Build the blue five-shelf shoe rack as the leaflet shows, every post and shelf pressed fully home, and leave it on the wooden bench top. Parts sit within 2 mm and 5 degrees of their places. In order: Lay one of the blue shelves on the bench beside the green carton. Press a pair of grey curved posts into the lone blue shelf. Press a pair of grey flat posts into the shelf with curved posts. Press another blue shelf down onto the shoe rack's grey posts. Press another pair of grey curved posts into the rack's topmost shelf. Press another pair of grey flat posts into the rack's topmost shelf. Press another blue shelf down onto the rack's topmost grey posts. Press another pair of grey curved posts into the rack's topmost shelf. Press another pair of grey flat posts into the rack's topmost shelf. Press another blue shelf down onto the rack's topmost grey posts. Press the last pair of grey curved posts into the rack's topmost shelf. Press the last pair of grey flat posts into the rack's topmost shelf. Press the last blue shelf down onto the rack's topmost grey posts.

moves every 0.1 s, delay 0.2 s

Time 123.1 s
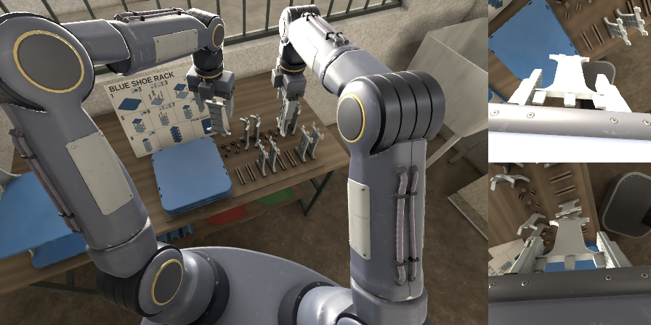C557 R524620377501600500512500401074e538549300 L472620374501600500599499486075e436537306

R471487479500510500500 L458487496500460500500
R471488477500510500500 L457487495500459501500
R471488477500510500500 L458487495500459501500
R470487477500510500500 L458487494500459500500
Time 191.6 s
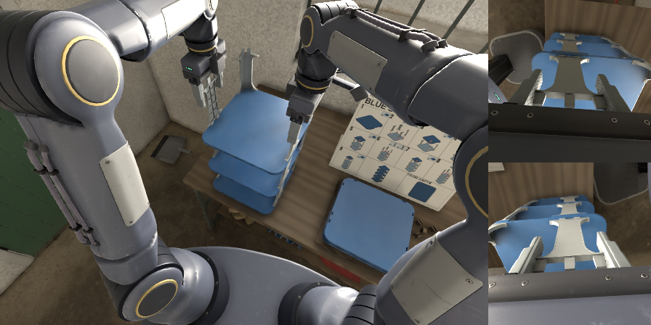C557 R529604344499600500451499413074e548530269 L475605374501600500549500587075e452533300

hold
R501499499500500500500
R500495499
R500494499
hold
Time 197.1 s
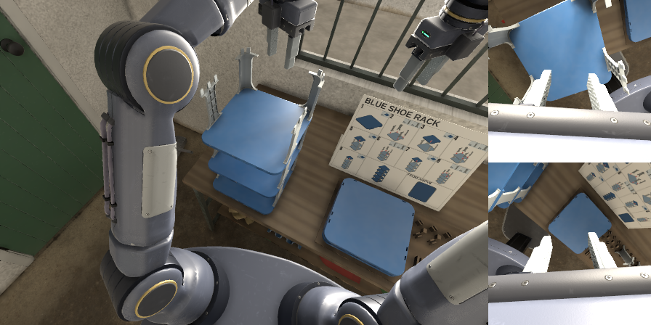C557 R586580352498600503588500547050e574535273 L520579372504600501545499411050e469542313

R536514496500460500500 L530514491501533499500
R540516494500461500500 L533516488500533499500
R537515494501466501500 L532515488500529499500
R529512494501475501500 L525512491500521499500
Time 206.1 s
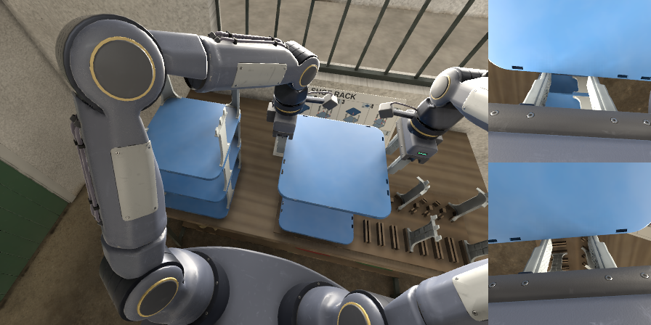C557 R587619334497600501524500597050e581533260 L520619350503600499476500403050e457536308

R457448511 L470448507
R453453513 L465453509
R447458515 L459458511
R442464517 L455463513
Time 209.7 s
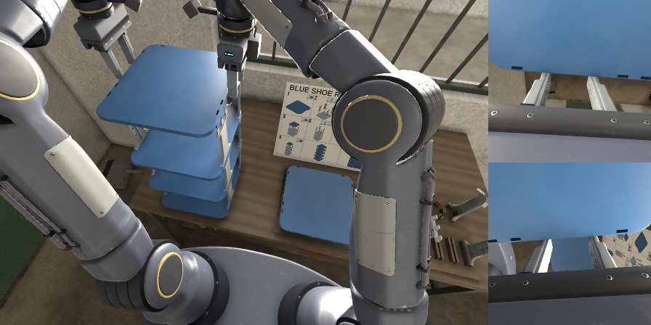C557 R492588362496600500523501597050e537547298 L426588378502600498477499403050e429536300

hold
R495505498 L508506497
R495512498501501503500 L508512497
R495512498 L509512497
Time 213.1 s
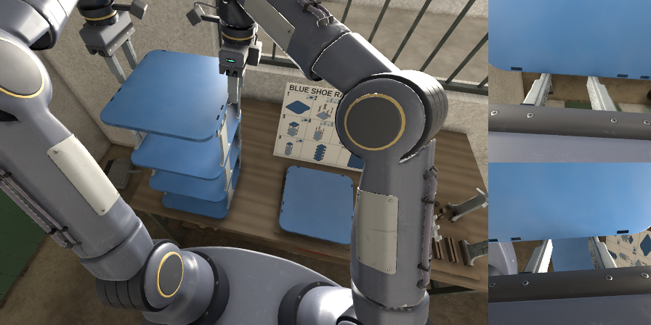C557 R492593362494600497524504597050e538547299 L426592378502600496476496403050e429537302

R495488498 L508488497
R495487497 L508487497
R495491498 L508492497
L508496497
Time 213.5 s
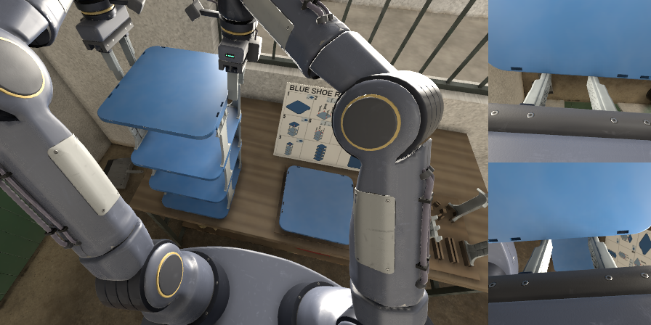C557 R492590362495600497524504597050e537548299 L426589378502600496476496403050e429537302

hold
hold
R496505499 L509505497
R497511499 L510511497
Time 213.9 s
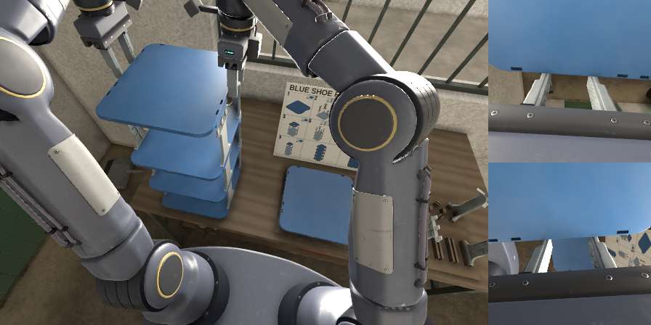C557 R492589362495600497524504597050e537548299 L426588378502600496476496403050e429537302

R497512499 L509512497499500498500
R495507499 L508508497
R495503498
L508501497
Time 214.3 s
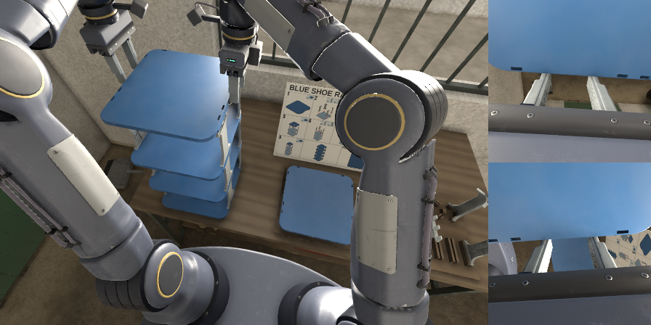C557 R493594362495600497524504597050e538547299 L426592378502600496477496403050e429537302

hold
R495498499
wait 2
R493503499 L510504497
R492508499 L511509496
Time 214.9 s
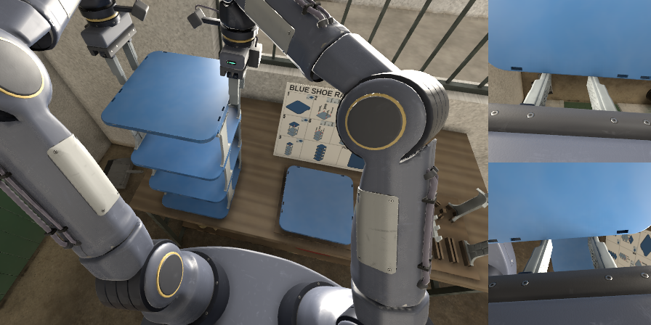C557 R493594362495600497523504597050e539547299 L426593378502600496477496403050e429537302

R492511499 L511512496499501498500
R492511499 L512511496
R492509499 L512509497
hold
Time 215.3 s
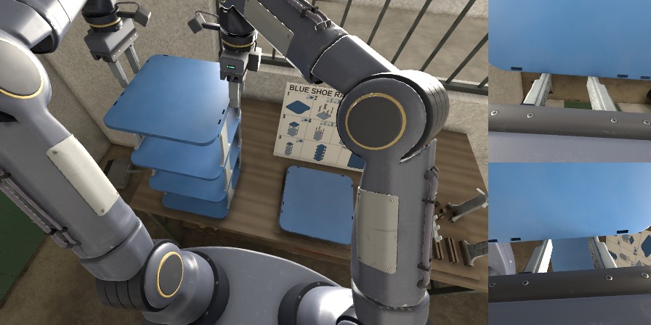C557 R493597362495600497523504597050e539547299 L426597378500600497477497403050e429537302

hold
hold
R497503499 L504503498
R503499498 L497500500
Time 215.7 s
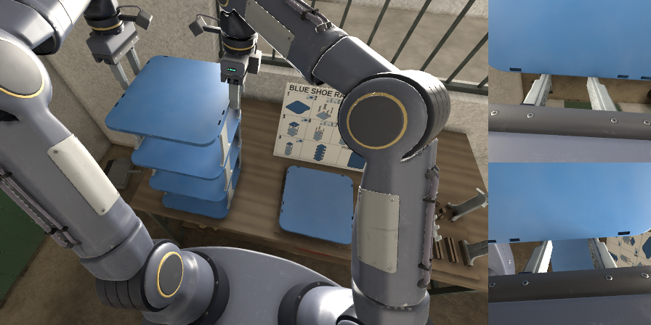C557 R493598363495600497523504597050e539548300 L426597378501600496477496403050e429537303

R506491497 L493491500
R509481497 L493481499
R512474496501502501500 L502475497
R518474497500505501538 L513474497500499500538
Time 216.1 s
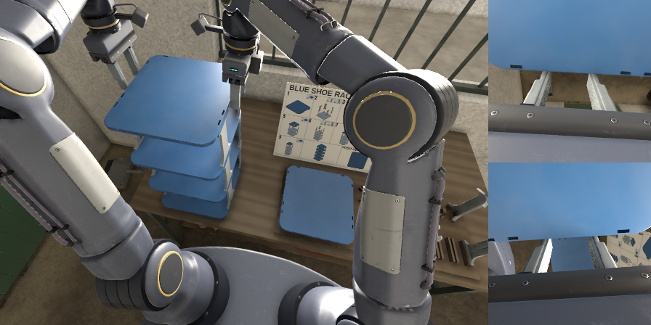C557 R494596362493600497524504597050e541546297 L424595378503600495476496403050e428538303

R531478498500512501500 L531477496500498499500
R543484499500518500500 L547483495500498499500
R552488499501522500500 L559488493500498499500
R556490499501525501500 L565490492500498499500
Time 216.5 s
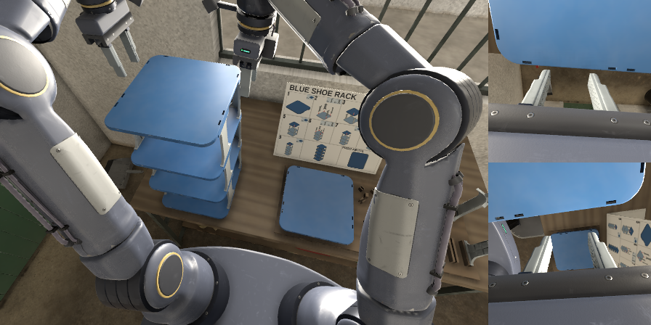C557 R506586361492600499539504592058e548542294 L435585377504600495478496403074e431537302

R557493500501528501500 L567493492500497499500
R557495501501530500500 L567496493500497499500
R555499502501532500500 L566499493500496498500
R555502502501534500500 L567502493501496498500
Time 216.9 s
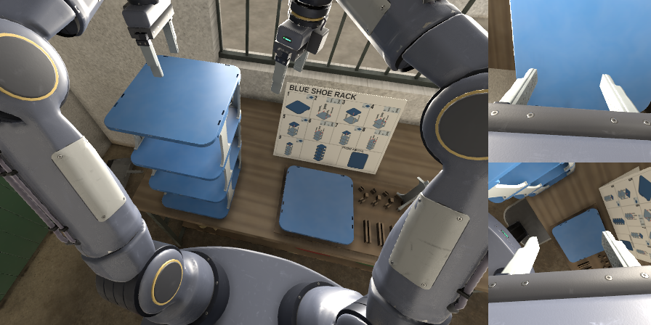C557 R527583362491600503568503573088e559538286 L459582375505600495481496402088e437535303

R553506503501536500500 L567506494501496498500
R551510504501537499500 L564511495500496498500
R550516505501539499500 L563516495500496498500
R548521506502540499500 L561521495501496498500
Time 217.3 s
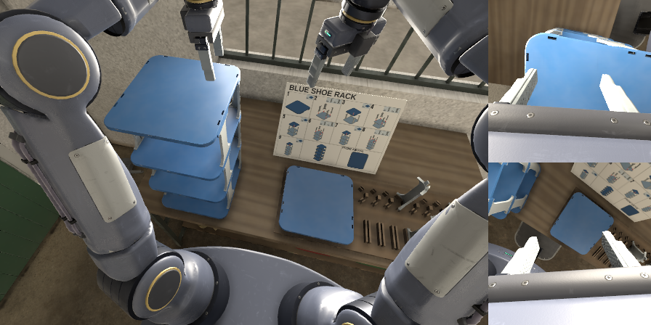C557 R552585364495599509597503524088e565536281 L490584372508600496488497401088e447536307

R544526507502540499500e501501502 L558526496501496498500
R541530507501540499500 L554531498501496498500
R538536508501540499500 L551537499501496498500
R537541508501539498500 L549541500501496497500e531513512
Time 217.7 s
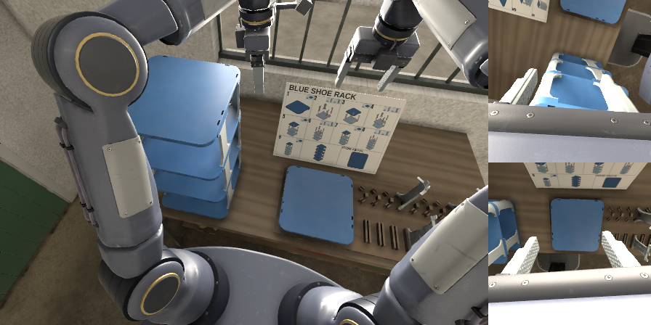C557 R569594366501599512596502472088e566536281 L513594371510600497493498400088e459539312

R534544508501537498500 L546545500501496497500
R531547509501536499500 L543548501501496498500
R530550509501535499500 L541551502501496498500
R529551509500533498500 L539552503501496498500
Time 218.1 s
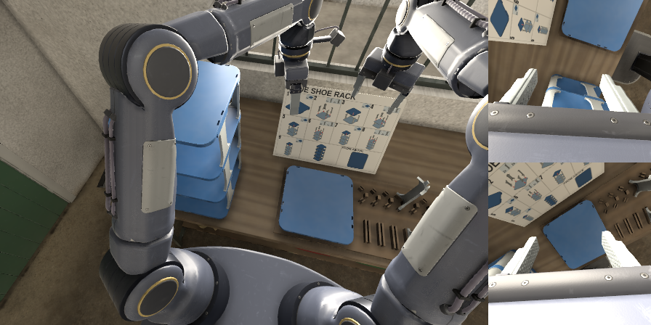C557 R585613370509599509566501425088e566541290 L533612371513599499499499400088e472546317

R527550508500530498500 L536550503501497498500
R525548508501527499500 L533549503501497499500
R519538506501520499500 L526538503501498499500
R513527503500514499500 L518528502501499499500
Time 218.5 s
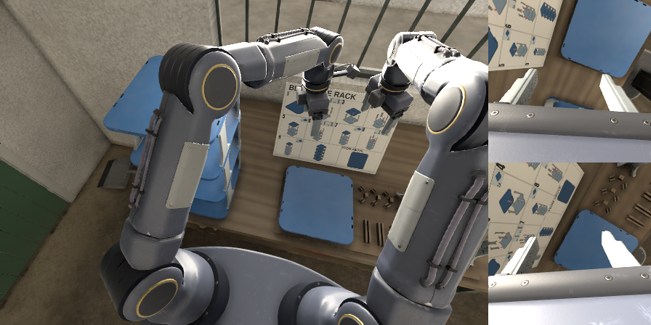C557 R598637374514599503520500402088e567552302 L552637372514599500505500400088e485557323

R506513501500507499500 L508513501
hold
R499499499
hold
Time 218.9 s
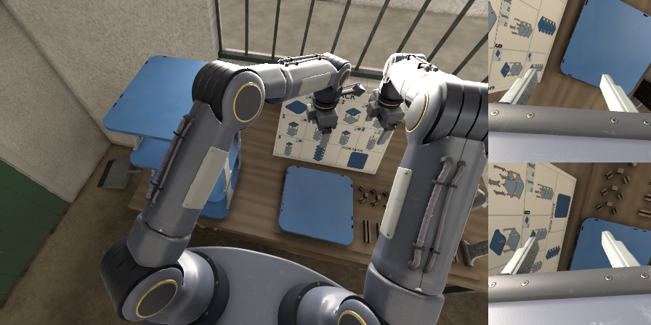C557 R602645375516599500506499400088e567557307 L557644373515599501506500400088e490562324

hold
hold
B501496496
B502486486
B503472473
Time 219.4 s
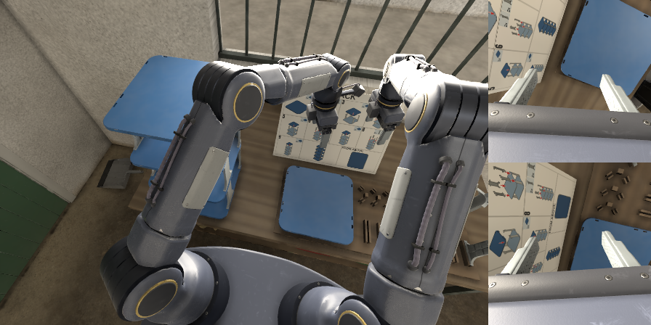C557 R602645376516599501507500400088e568557307 L557644373515599501506500400088e491562324

B505458460
B506447450
B506442445
L499499499500499500500 B506442444
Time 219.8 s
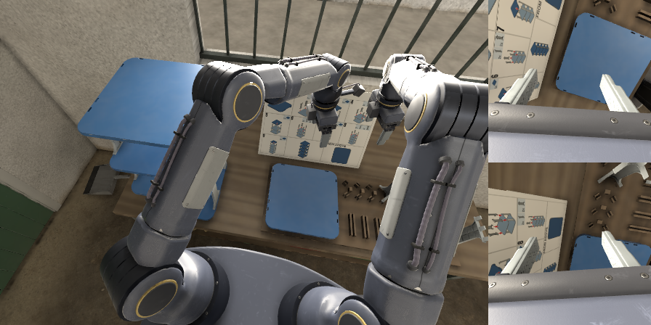C557 R603645375516599500507499400088e568557306 L558644373515599501506500400088e491562324

B506446448
B505453454
B504465466
B503480480
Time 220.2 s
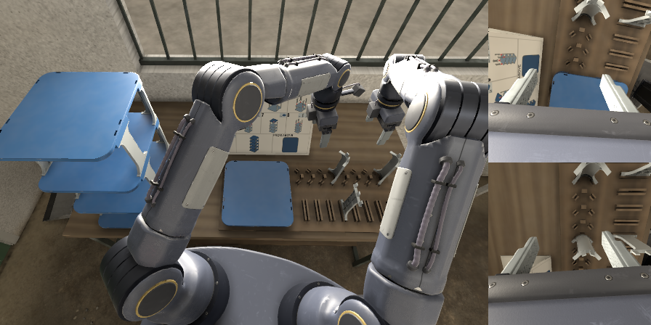C557 R602645375516599501507500400088e570557305 L557644373515599501507500400088e493562324

hold
hold
hold
hold
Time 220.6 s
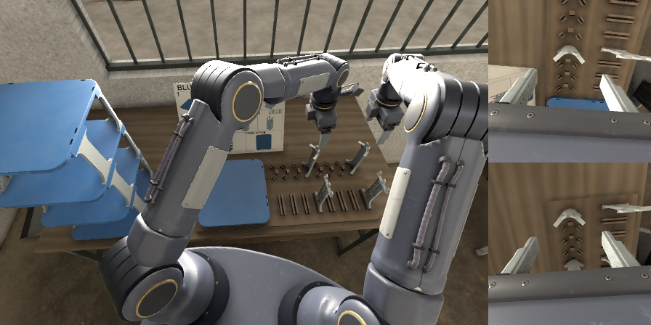C557 R602645376516599501507500400088e567557307 L556644373515599501507500400088e489562325

hold
hold
hold
R499511499 L499511499
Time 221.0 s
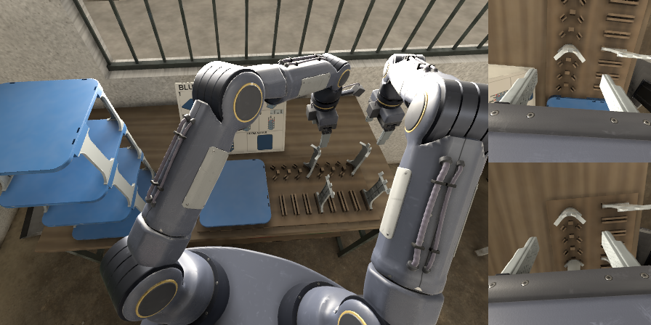C557 R602645376516599501507500400088e567557307 L557644373515599501507500400088e490562325

R500525499 L500525499
R501535499 L501536499
R501539500 L502539499
R501542499 L503542499
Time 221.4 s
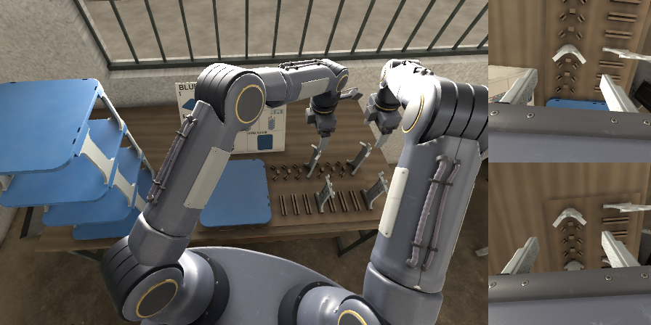C557 R603652376516599500507499400088e568561310 L557651373515599501507500400088e492566326

R503542499 L503543499
R504543500 L504545499
R506542500 L506543500
R505536500 L506537500
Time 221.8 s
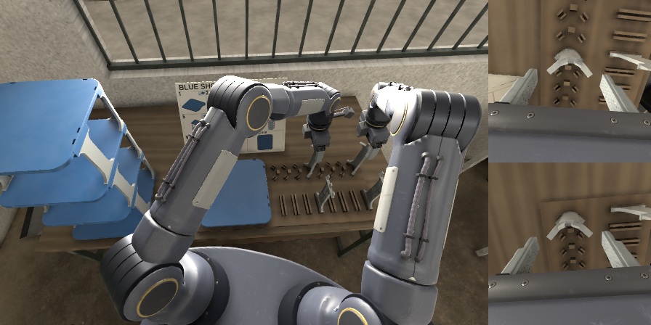C557 R604670376516599500507499400088e570570315 L559670373515599501507500400088e496576330

R504526499 L504527500
R501514498 L501515499
R499504499 L499504499
hold
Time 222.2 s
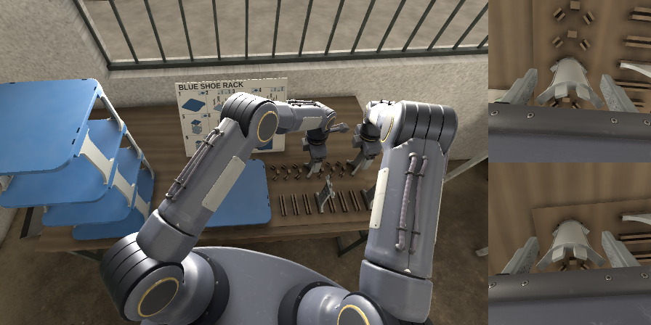C557 R606685375516599500507499400088e571578318 L561685373515599501507500400088e499585331

R499498500500500500460 L499499499500500500460
R500499500500500500460 L499499499500500500460
R499499499500500500460 L499499499500501500460
hold
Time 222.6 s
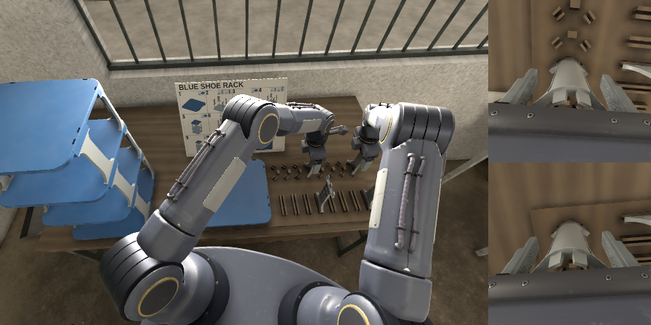C557 R606685376516599501507499400088e572579319 L561685373515599501507500400088e500585331

R499498499501500500460 L499499499500500499460
R499499499501500500490 L499499499500499499490
R499499500500500500490 L499499499500500500490
R499499500500500500490 L499499500500500500490
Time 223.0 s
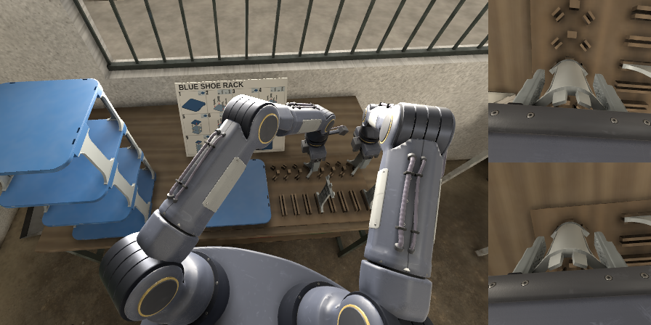C557 R606685376515599501507500400067e572578318 L561685373516599501506500400067e499585331

L499499500500500500500
hold
hold
hold
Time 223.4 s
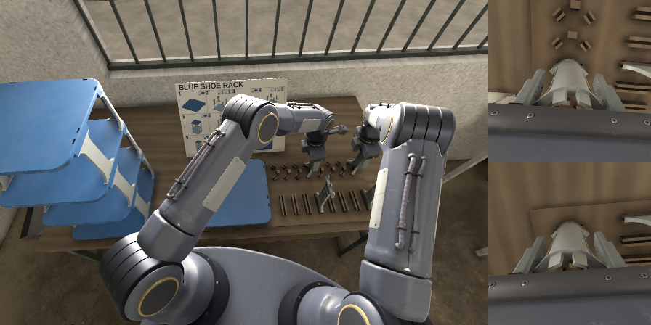C557 R606685376515599501507500400067e572578318 L561685373515599501506500400067e499585331

hold
R499488499 L499489499
R499476499 L499476499
R499462500 L499462499
R499454499 L499454498
R499444499 L499445499
